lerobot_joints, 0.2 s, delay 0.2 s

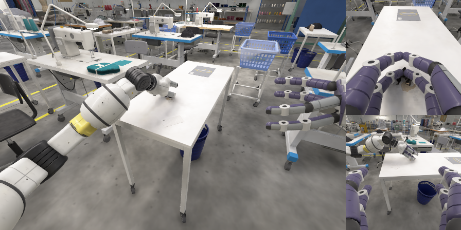R joints 35 55 -5 117 105 -64 63, 695 -317 974, 44 85 -30, 89 -45 4, 202, tips 29 -117 235, 29 116 235, -29 116 235, -29 -116 235. L joints 65 21 -47 82 -144 61 -68, 1070 122 810, 79 -33 -53, -38 -92 0, 0, tips 29 8 235, 29 -10 236, -29 -11 236, -29 14 235. Torso joints 387. Camera 172 9 1265, 80 8 -59, 10 -99 0
{"right_j1.pos": 35.1, "right_j2.pos": 54.6, "right_j3.pos": -4.9, "right_j4.pos": 116.8, "right_j5.pos": 105.1, "right_j6.pos": -64.3, "right_j7.pos": 62.9, "right_grip.pos": 100, "right_thumb_x.pos": 29.5, "right_thumb_y.pos": -116.6, "right_thumb_z.pos": 234.6, "right_index_x.pos": 29.5, "right_index_y.pos": 116.4, "right_index_z.pos": 234.7, "right_middle_x.pos": -29.5, "right_middle_y.pos": 116.4, "right_middle_z.pos": 234.7, "right_ring_x.pos": -29.5, "right_ring_y.pos": -116.4, "right_ring_z.pos": 234.7, "left_j1.pos": 64.5, "left_j2.pos": 20.7, "left_j3.pos": -46.6, "left_j4.pos": 82.3, "left_j5.pos": -143.8, "left_j6.pos": 60.7, "left_j7.pos": -67.9, "left_grip.pos": 0, "left_thumb_x.pos": 29.5, "left_thumb_y.pos": 8.0, "left_thumb_z.pos": 235.3, "left_index_x.pos": 29.5, "left_index_y.pos": -10.3, "left_index_z.pos": 236.3, "left_middle_x.pos": -29.5, "left_middle_y.pos": -11.4, "left_middle_z.pos": 235.6, "left_ring_x.pos": -29.5, "left_ring_y.pos": 13.9, "left_ring_z.pos": 235.4, "t1.pos": 387.2}

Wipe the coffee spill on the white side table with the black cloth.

{"right_j1.pos": 35.1, "right_j2.pos": 54.6, "right_j3.pos": -4.9, "right_j4.pos": 116.8, "right_j5.pos": 105.1, "right_j6.pos": -64.3, "right_j7.pos": 63.0, "right_grip.pos": 100, "right_thumb_x.pos": 29.5, "right_thumb_y.pos": -116.6, "right_thumb_z.pos": 234.7, "right_index_x.pos": 29.5, "right_index_y.pos": 116.3, "right_index_z.pos": 234.7, "right_middle_x.pos": -29.5, "right_middle_y.pos": 116.3, "right_middle_z.pos": 234.7, "right_ring_x.pos": -29.5, "right_ring_y.pos": -116.3, "right_ring_z.pos": 234.7, "left_j1.pos": 66.2, "left_j2.pos": 21.4, "left_j3.pos": -45.8, "left_j4.pos": 84.0, "left_j5.pos": -142.5, "left_j6.pos": 63.5, "left_j7.pos": -67.8, "left_grip.pos": 0, "left_thumb_x.pos": 29.5, "left_thumb_y.pos": -22.5, "left_thumb_z.pos": 219.0, "left_index_x.pos": 29.5, "left_index_y.pos": 35.2, "left_index_z.pos": 209.6, "left_middle_x.pos": -29.5, "left_middle_y.pos": 32.1, "left_middle_z.pos": 211.0, "left_ring_x.pos": -29.5, "left_ring_y.pos": -30.0, "left_ring_z.pos": 211.8, "t1.pos": 386.7}
